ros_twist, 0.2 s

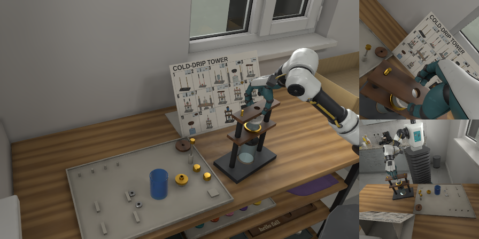R 461 -396 253, 0 -1 -100, 96 -30 1, 42, tips 15 17 124, 23 75 125, 7 75 126, -10 43 56, -22 42 51. Base. Camera 205 464 825, 44 -67 -60, -82 -57 4

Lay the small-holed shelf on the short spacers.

twist: {linear: {x: 0.000, y: -0.002, z: 0.006}, angular: {x: 0.00, y: 0.00, z: 0.00}}
gripper: {position: 0.029}
thumb: {thumb_x: -0.011, thumb_y: -0.116, thumb_z: 0.028}
index: {index_x: 0.003, index_y: 0.058, index_z: 0.008}
middle: {middle_x: 0.002, middle_y: 0.058, middle_z: 0.015}
ring: {ring_x: 0.000, ring_y: 0.000, ring_z: 0.000}
little: {little_x: 0.000, little_y: 0.000, little_z: 0.000}
cmd_vel: {linear: {x: 0.000, y: 0.000}, angular: {z: 0.00}}
